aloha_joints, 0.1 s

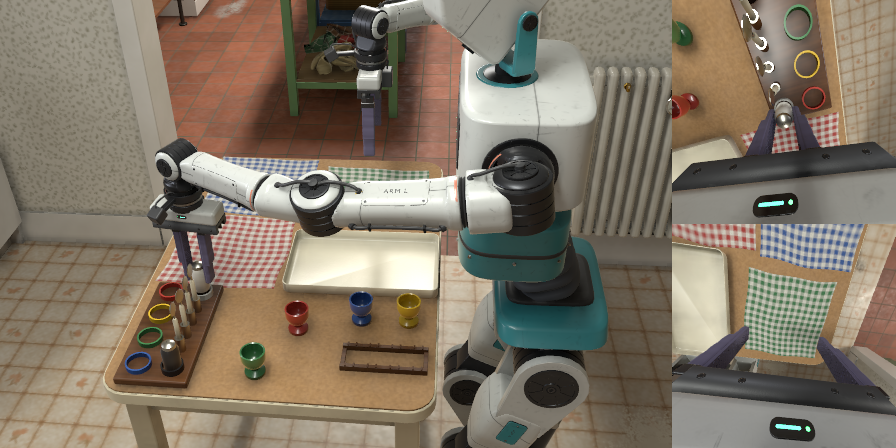R joints 92 74 -79 130 99 -99 57, 331 -298 169, 0 0 -100, 0 -100 0, 128. L joints 82 0 -73 28 -109 91 -70, 632 98 69, 0 0 -100, 99 -13 0, 31. Torso joints 364. Base. Camera 157 1235 1017, 14 -80 -58, -99 -14 -5
[1.426, -0.008, -1.266, 0.496, -1.905, 1.588, -1.219, 0.24, 1.610, 1.297, -1.384, 2.274, 1.725, -1.734, 0.991, 1.00, 0.364, 0.000, 0.000, 0.000]

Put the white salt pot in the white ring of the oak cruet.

[1.421, -0.013, -1.268, 0.486, -1.906, 1.579, -1.223, 0.21, 1.610, 1.296, -1.384, 2.274, 1.725, -1.734, 0.991, 1.00, 0.364, 0.000, 0.000, 0.000]
